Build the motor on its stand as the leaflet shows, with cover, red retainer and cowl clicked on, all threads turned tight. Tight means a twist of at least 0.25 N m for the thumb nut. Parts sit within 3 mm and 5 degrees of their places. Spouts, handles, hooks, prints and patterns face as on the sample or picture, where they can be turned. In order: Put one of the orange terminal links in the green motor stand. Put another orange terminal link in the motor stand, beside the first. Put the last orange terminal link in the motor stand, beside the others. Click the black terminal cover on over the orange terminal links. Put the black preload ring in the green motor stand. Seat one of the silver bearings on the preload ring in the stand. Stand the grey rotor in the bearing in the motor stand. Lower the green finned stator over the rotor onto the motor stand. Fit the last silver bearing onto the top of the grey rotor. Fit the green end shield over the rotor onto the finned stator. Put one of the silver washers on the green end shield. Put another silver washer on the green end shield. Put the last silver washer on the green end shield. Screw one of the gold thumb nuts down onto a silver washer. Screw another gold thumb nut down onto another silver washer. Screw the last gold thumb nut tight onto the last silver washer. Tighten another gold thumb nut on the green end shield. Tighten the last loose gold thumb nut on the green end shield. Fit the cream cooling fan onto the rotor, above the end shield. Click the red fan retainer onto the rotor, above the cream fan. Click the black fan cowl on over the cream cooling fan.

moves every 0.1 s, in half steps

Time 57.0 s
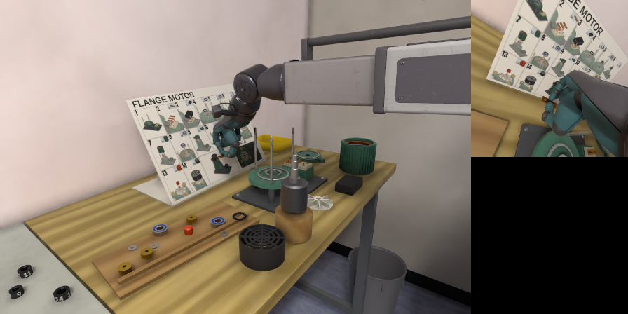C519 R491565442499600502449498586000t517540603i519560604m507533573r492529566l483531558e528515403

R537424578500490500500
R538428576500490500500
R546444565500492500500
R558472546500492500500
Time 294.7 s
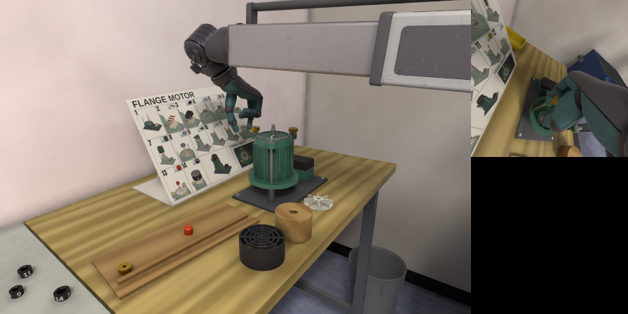C519 R502548446498600499586502552012t515525622i517568622m507536586r491531578l482532569e501499414

R515500506i497514501
R515500504
R514500501i498505500
R512500497i499497500
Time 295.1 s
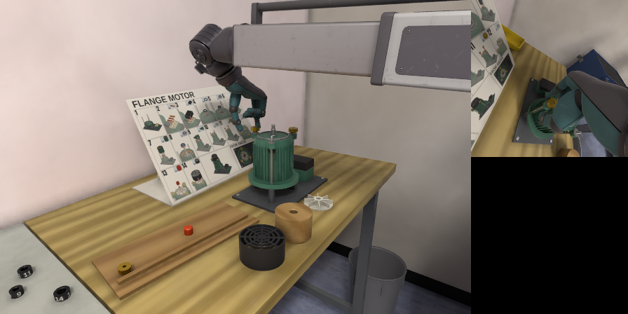C519 R505548446498600499586502552018t515525622i514580623m507536586r491531578l482532569e504499414

R511500496i501491500l500500501
R509500494i501491500
R509500492i501491500
R507500490i501491499
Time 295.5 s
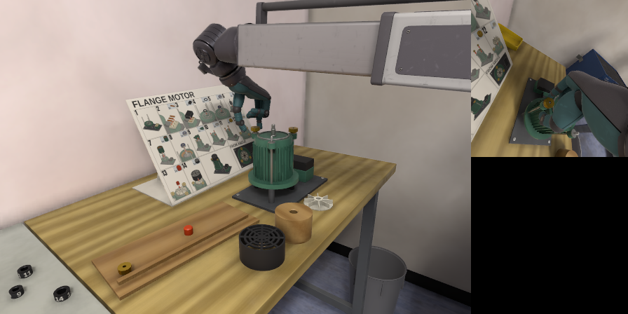C519 R507548445498600499586502552016t515525622i515575623m507536586r491531578l482532570e506499413

Ri500491499
Ri500490499
Ri500490499
Ri501489499
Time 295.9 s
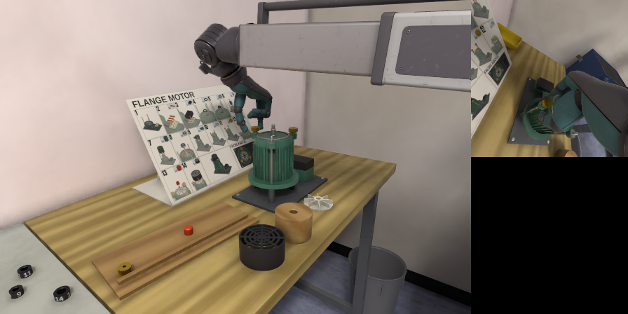C519 R508548445498600499586502551015t515525622i515574623m507536586r491531578l482532570e506499412

R498500496i501488499
R499500492i501487499
R500498487
R500498487i501486498
